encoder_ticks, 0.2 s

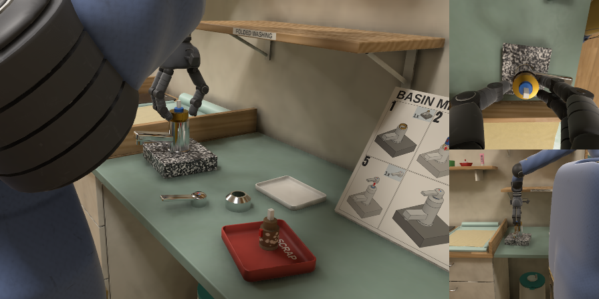R joints 126 -10 -115 94 -56 33 29, 632 291 153, -1 0 -100, -97 23 1, 54, tips 0 -39 176, 15 38 178, -15 37 178. Torso joints 642. Camera -50 -581 439, 66 67 -34, 72 -69 3
3481,1937,745,3119,1407,2428,2381,54,0,-39,176,15,38,178,-15,37,178,642

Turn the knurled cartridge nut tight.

3518,1925,704,3129,1478,2448,2117,54,0,-39,176,15,38,178,-15,37,178,642
